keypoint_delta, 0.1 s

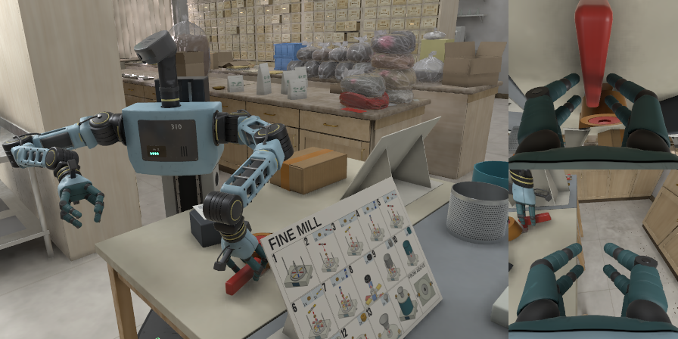R -438 432 932, 53 46 -71, -80 0 -60, 29, tips 19 -23 131, 19 22 131, -19 23 131, -19 -23 131. L -28 559 874, 23 91 36, -84 0 54, 36, tips 19 26 131, 19 -26 131, -19 -26 131, -19 26 131. Base. Camera 1396, -1 33 95, 100 3 0

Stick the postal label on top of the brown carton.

R500500500504500503497500497t500500501i500500500m500500500r500500500 L500485501496500502504500497t500500500i500500500m500499500r500500500 B500500500
